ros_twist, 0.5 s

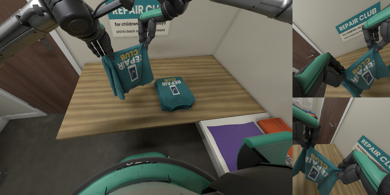R 542 -64 328, 2 24 -97, 76 63 17, 2, tips 17 31 124, 21 48 125, 2 47 125, -13 47 122, -28 49 109. L 477 67 326, 21 -12 -97, -95 -25 -18, 1, tips 15 -32 124, 22 -47 125, 3 -48 127, -13 -48 121, -28 -49 109. Base. Head -9 49. Camera 113 -11 530, 58 -10 -81, -15 -99 1

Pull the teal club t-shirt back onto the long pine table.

right_twist: {linear: {x: 0.000, y: 0.000, z: 0.000}, angular: {x: 0.00, y: 0.00, z: 0.00}}
right_gripper: {position: 0.000}
right_thumb: {thumb_x: 0.000, thumb_y: 0.000, thumb_z: 0.000}
right_index: {index_x: 0.000, index_y: 0.000, index_z: 0.000}
right_middle: {middle_x: 0.000, middle_y: 0.000, middle_z: 0.000}
right_ring: {ring_x: 0.000, ring_y: 0.000, ring_z: 0.000}
right_little: {little_x: 0.000, little_y: 0.000, little_z: 0.000}
left_twist: {linear: {x: 0.000, y: 0.000, z: 0.000}, angular: {x: 0.01, y: 0.00, z: 0.00}}
left_gripper: {position: 0.000}
left_thumb: {thumb_x: 0.000, thumb_y: -0.002, thumb_z: 0.000}
left_index: {index_x: 0.000, index_y: 0.000, index_z: 0.000}
left_middle: {middle_x: 0.000, middle_y: 0.000, middle_z: 0.000}
left_ring: {ring_x: 0.000, ring_y: 0.000, ring_z: 0.000}
left_little: {little_x: 0.000, little_y: 0.000, little_z: 0.000}
cmd_vel: {linear: {x: 0.044, y: 0.088}, angular: {z: 0.430}}
head: {pan: 0.00, tilt: 0.00}
